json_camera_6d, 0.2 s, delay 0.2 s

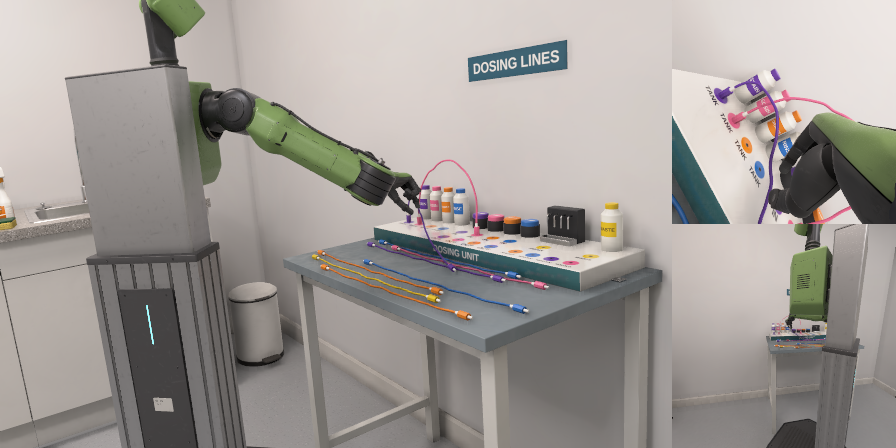R 226 -49 1648, 59 80 8, 58 -49 66, 11, tips 15 28 124, 15 66 125, 6 44 74, -10 40 66. Base. Camera 1220, -9 -98 -19
{"arm": {"position": [0.226, -0.049, 1.648], "rotation": [-0.564, 0.343, 0.751, 0.575, -0.489, 0.656], "gripper": 0.011, "thumb": [0.015, 0.028, 0.124], "index": [0.015, 0.066, 0.125], "middle": [0.006, 0.044, 0.074], "ring": [-0.010, 0.040, 0.066]}, "base": [0.000, 0.000, 0.000]}

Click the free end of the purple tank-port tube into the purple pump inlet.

{"arm": {"position": [0.208, -0.045, 1.614], "rotation": [-0.505, 0.379, 0.776, 0.631, -0.451, 0.631], "gripper": 0.011, "thumb": [0.015, 0.028, 0.124], "index": [0.015, 0.066, 0.125], "middle": [0.006, 0.044, 0.074], "ring": [-0.010, 0.040, 0.066]}, "base": [0.000, 0.000, 0.000]}
